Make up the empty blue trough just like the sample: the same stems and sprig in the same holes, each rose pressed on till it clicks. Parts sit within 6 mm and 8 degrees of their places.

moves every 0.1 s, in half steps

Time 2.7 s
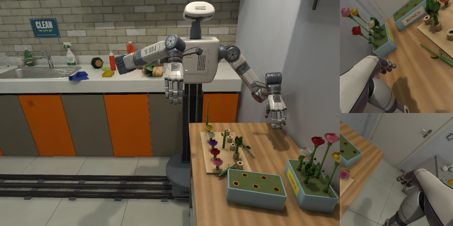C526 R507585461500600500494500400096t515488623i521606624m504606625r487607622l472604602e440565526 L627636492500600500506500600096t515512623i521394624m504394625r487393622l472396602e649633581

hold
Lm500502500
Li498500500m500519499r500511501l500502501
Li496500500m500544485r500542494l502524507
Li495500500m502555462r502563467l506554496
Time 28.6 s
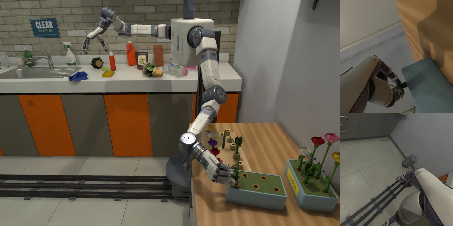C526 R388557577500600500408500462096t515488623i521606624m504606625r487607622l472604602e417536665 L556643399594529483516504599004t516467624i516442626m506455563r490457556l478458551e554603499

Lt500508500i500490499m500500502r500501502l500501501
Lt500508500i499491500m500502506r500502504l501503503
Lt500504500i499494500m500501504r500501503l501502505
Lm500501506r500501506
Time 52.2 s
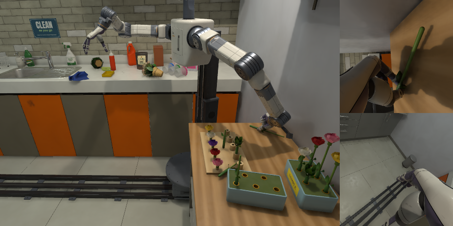C526 R388557577500600500408500462096t515488623i521606624m504606625r487607622l472604602e417536665 L629663521452573548430501428000t515465624i516443626m507456565r491460558l479460553e585561483

L498478499
L499458497t501490497i502511496m500499498r499499499l500499498
L499444497497502501500t501494499i501507498
L493438485490508500500i501506498m500499500r499498499l500499500
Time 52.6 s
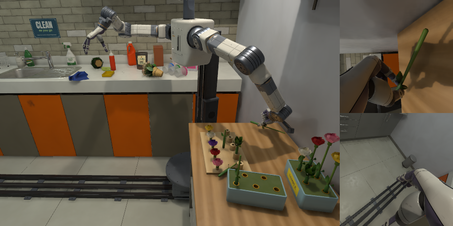C526 R388556577500600500408500462096t515488623i521606624m504606625r487607622l472604602e417536665 L629654520452574547429499429002t515466624i516443626m507455563r490459557l478459551e584553480

L483440462479514498500r500499500l500500501
L472450438472518498500i501507498m500500502r500499501
L464462425470522499500t500492497i501508497m500500501
L462470418470524499500t501490497i502510497m500500499r500499500
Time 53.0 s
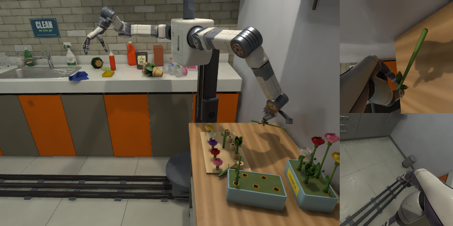C526 R388557577500600500408500462096t515488623i521606624m504606625r487607622l472604602e417536665 L623645506459583537420487442002t515466624i516443626m507455565r490458558l478459552e577534476

L464474418470522499500t501489496i502511496r500499499l500500499
L463478416470520499500t501491497i502510497
L463480416467522499500t500494498i500506498r500500499
L463480416467522499500m500500501r500501500l501500501
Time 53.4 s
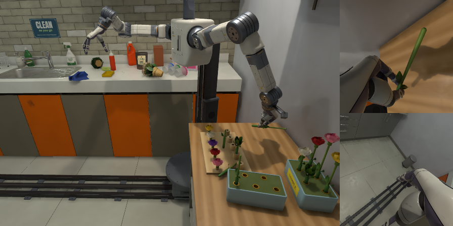C526 R388556577500600500408500462096t515488623i521606624m504606625r487607622l472604602e417536665 L615640488465591523412476460002t515466624i516443626m507455564r490457557l478459551e571520476

L463480416468522497500i501506498r500501501
L464482415468522497500m500500502
L464482415468522497500
L463482416467522499500
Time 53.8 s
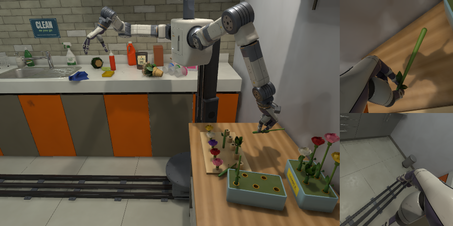C526 R388557577500600500408500462096t515488623i521606624m504606625r487607622l472604602e417536665 L608637470469595507406471481002t515466624i516443626m507455566r490458558l479459552e566511478

L463482416467522499500
L464484418468522497500
L465484416468522497500
L464484415467522499500i501507498r500500501l500501501
